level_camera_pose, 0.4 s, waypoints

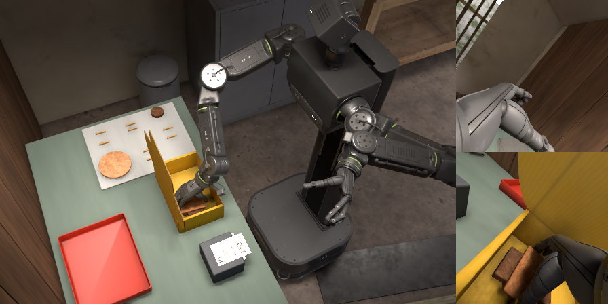R -88 1509 841, 1 100 -3, -94 0 -34, 81, tips 13 -16 101, 17 91 103, 3 94 103, -11 94 100, -24 91 83. L 238 998 568, -90 11 -41, -41 5 91, 81, tips 13 10 103, 18 -89 104, 3 -90 105, -11 -90 102, -24 -88 86. Base. Camera 1547, 2 82 58, 100 -3 0
R478877460501600497406500466081t500500500i500500500m500500500r500500500l500500500 L560749392410511459459505591081t500500500i500500500m500500500r500500500l500500500 B500500500

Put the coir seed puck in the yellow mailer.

R476860468502600496406500465081t500500499i500503498m500499500l500501499
